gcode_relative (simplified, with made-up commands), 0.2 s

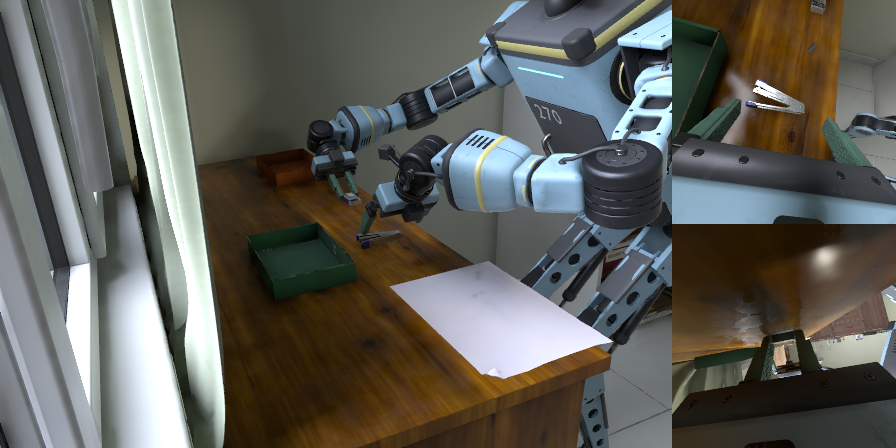R 543 -241 15, -14 84 -53, -98 -17 -1, 29. L 526 75 57, 11 -64 -76, -99 -16 -1, 110. Base. Camera 836 1077 492, -18 -91 -38, -97 22 -6

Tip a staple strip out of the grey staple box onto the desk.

T1 G91 G1 X0.0 Y0.0 Z1.0 A0.0 B0.0 C0.0 S26.5
T2 G91 G1 X0.0 Y0.0 Z0.0 A0.0 B0.0 C0.0 S110.0
